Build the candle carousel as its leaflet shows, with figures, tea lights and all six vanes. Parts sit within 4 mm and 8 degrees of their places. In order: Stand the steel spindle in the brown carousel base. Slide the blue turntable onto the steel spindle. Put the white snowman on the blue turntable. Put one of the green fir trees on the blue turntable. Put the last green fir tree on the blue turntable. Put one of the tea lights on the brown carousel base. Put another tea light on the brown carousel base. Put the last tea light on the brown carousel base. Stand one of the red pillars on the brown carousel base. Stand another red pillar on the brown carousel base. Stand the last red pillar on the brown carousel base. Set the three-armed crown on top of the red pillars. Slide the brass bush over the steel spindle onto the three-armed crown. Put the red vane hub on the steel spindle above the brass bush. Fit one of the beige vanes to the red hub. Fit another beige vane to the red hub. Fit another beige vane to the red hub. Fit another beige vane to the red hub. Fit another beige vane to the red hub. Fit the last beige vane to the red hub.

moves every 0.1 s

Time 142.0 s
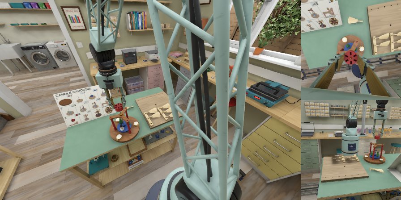C541 R446618380500600500599500511056e501453315

R500506500
R500507500
R500508500
R500508500
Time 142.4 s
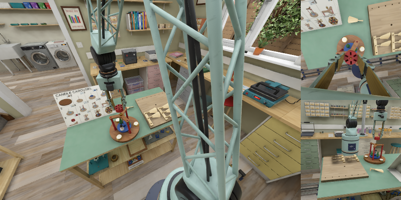C541 R446621380500600500599500511056e500454316

R500508500
R500508500
R500507500
R500504500
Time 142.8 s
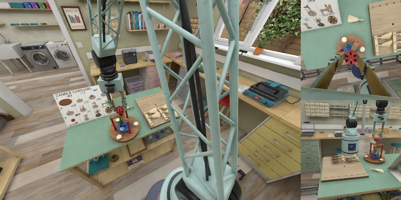C541 R446625380500600500599500511056e498455318

hold
hold
R500500500500500500518
hold
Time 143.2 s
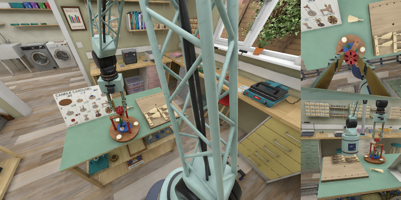C541 R446625380500600501599500511057e498455318

hold
hold
hold
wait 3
R499494505
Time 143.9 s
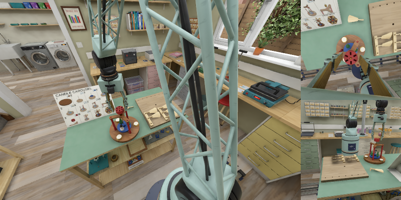C541 R446625380500600501599500511074e498455318

R498487511
R498481520500497499500
R498482528500493498500
R499496535500485496500
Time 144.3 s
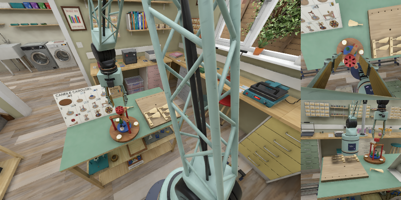C541 R445618388501600501599499516074e499455319

R500516538500476495460
R500534541502468493460
R502543542504463492460
R502546542506461492500
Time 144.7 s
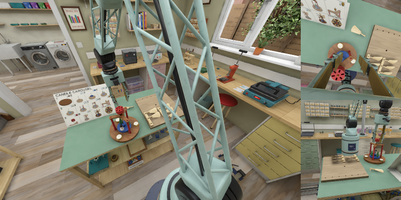C541 R445629405510600503582491556065e490464335

R502547543508461493460
R502546542509460494466
R501545542510460495500
R501544541510462497500
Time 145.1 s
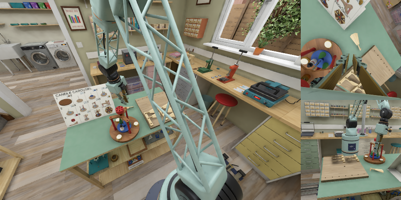C541 R446649423513598517537479591017e481476348

R501542539510464498500
R501538530509470499500
R501533520508478500500
R500528512506484501500
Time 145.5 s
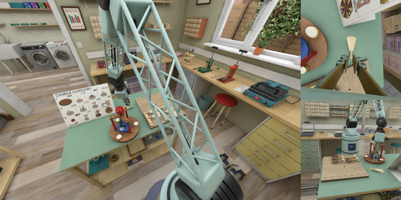C541 R447666436505595530495470595017e478485359

R499523506504489501500
R499516503503494501500
R500507500
hold
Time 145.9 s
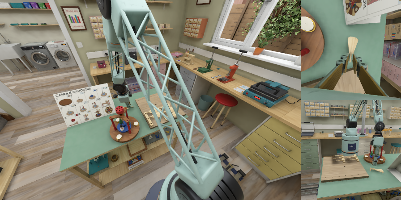C541 R447673438501594534485466593017e477489363

hold
hold
R501505503500499500500
R503509505
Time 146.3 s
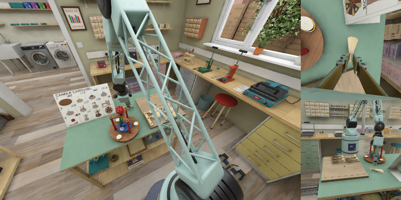C541 R447673438501594535484466593017e477489364

R506515507
R507516507
R506515507
R504510505
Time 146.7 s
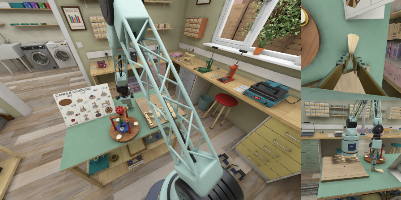C541 R450680441501594534484466593017e477494369

R502504502
hold
R500500500
R500500500500499499483
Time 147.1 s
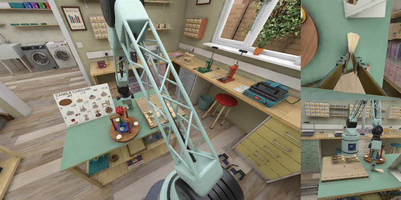C541 R450681442501594535484466593017e476495370

hold
R500500500500500500500
hold
hold
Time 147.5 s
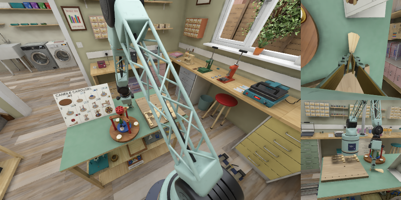C541 R450681442501594535484466593005e476495370

hold
hold
hold
R500493500
R500484499500501500500
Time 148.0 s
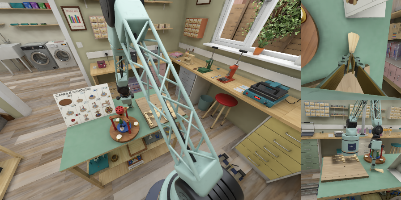C541 R450680442501594535484466593005e477494369

R499476496499504501500
R498473493498507502500
R498473490497509502500
R497470487496512503500
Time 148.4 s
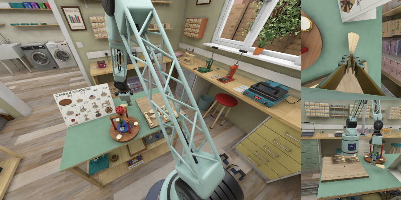C541 R450670440501594534491467594005e480486362

R495467482495516505500
R493465478494519507500
R493459475494523509500
R492453471494527510500
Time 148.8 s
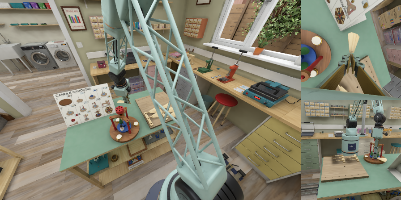C541 R447653431500596528523473594005e485475351

R491447468495530512500
R490445467496531513500
R491445467497531513500
R491446467498530513500
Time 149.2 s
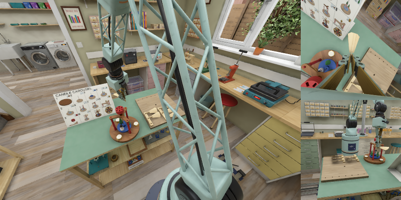C541 R443630417494596526565484574005e495461331

R493454467500528511500
R497466466501524509500
R499474465502521508500
R503484463502518507500
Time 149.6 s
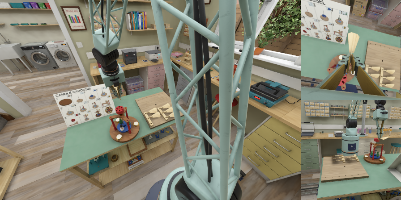C541 R441614403490594532589494545005e504451312

R506496460501515506500
R507504465501511504500
R506506475500506502500
R504505486
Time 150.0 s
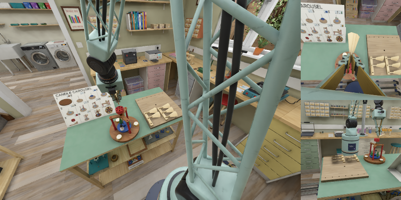C541 R443613388489592538596500529005e508447301

R501504495
hold
hold
R500500501500501500500
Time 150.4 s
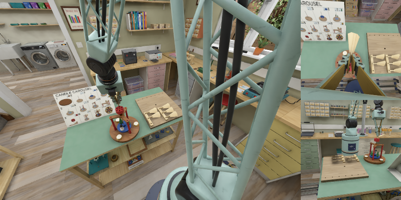C541 R444614387489593536596500529005e508448301

hold
hold
hold
R501501498499500500500
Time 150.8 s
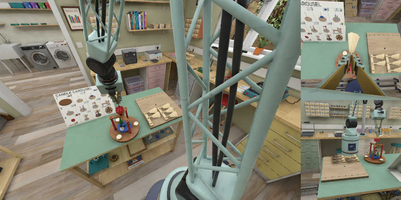C541 R444614387490593536596500528005e508448301

R501502497
R501503497499500500500
R501504498
R500505499498499499500
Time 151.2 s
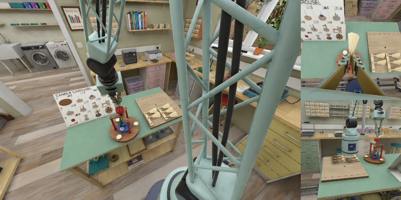C541 R444615386490593535596500528005e508448301

R500504500497500499500
R500504503493500498500
R500504505489500496500
R498504504488500497500
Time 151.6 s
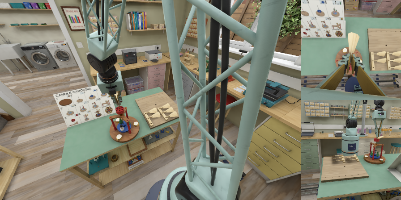C541 R444617387493596526596500528005e505449306

R498502502493500498500
hold
hold
R500500499501500501500
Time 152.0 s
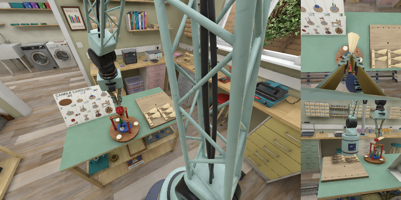C541 R444618387494598520596500528005e504450309

hold
R499503502495500498500
R498506505488500496500
R498509506487500496500
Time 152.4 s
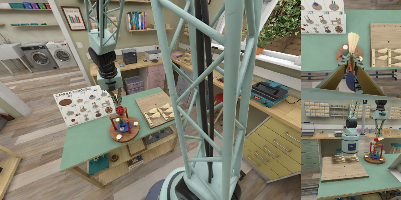C541 R443619388496599514596500528005e502452313

R499508503491500498500
R500505500
R500502500
hold
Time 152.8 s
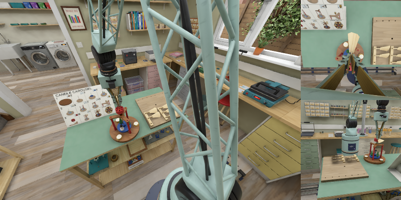C541 R443621389498600505596500528005e499455319

R500500500500500500500
hold
hold
R500500500499500500515
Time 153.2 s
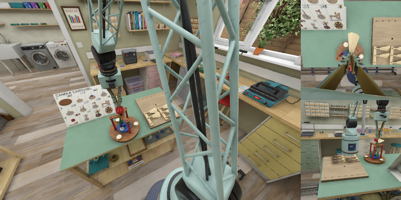C541 R443621389498600505596500528005e499455319

hold
hold
hold
hold
hold
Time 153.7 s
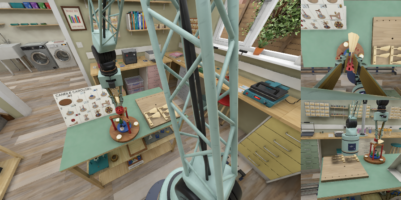C541 R443621389498600505596500528021e499455319

R501492500
R501482500
R503472499500502500500
R506470501500504499500
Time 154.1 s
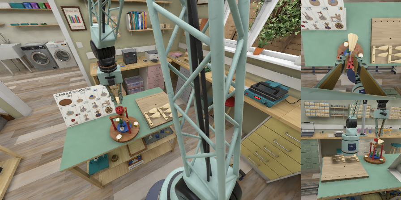C541 R444614389498600505596501527021e502453315

R513482506499509499500
R520500511499515500500
R527521516498521500500
R533534519498525499500
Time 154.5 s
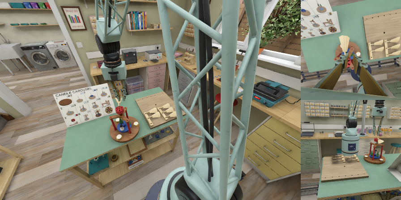C541 R450611392499600504599501511021e506452317

R536542522498527499500
R537544522499528499500
R538544522499529500500
R537544522500529500500
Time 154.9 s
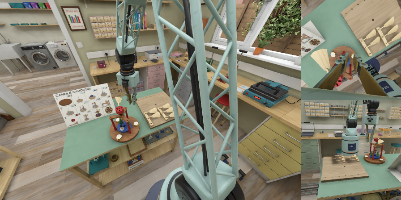C541 R467631402499600499594500465021e506459333

R538544523500528500500
R538544522500528500500
R539545523500529500500
R538544522500529500500
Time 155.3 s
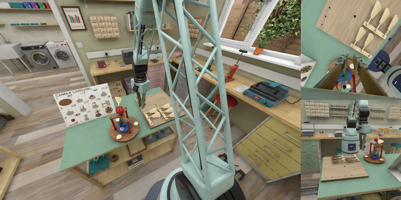C541 R484650411497600497571500430021e509468352

R533539520501525500500
R528533517501521500500
R520523512502515499500
R513514508502510499500
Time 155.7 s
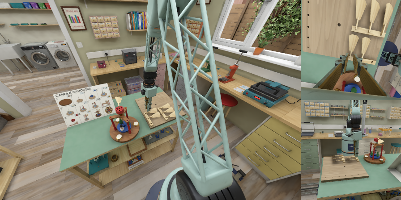C541 R496665418495600497545499411021e515477366

R505506503
R502502501501501499500
R500500500
hold
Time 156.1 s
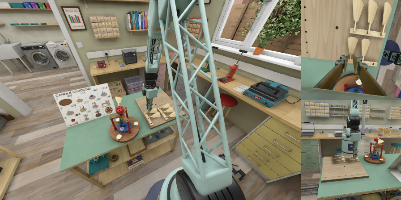C541 R497666419496600498541500409021e515478368

hold
hold
R498504499
R496510498
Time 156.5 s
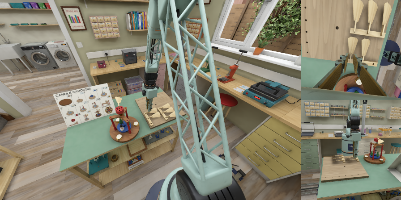C541 R497667419496600498542500409021e515478368

R494515497
R493517497
R494515497
R495512498
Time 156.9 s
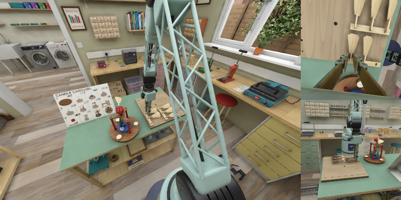C541 R495673418496600498542500409021e511482372

R498505499
hold
hold
R500500500500500500479
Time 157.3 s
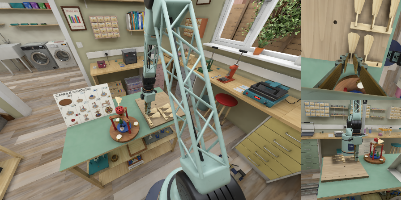C541 R494675418496600498542500409021e511483373

hold
hold
hold
hold
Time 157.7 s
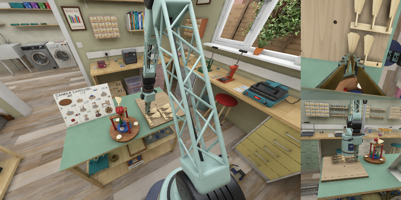C541 R494675418496600498542500409005e511483373

hold
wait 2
R500492500
R500482500
R499467499
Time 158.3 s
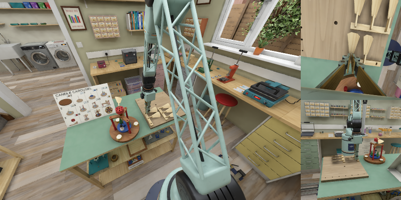C541 R494671418496600498542500409005e512480370

R499456499500498500500
R498446497500493499500
R495441495499487499500
R491442492499477498500
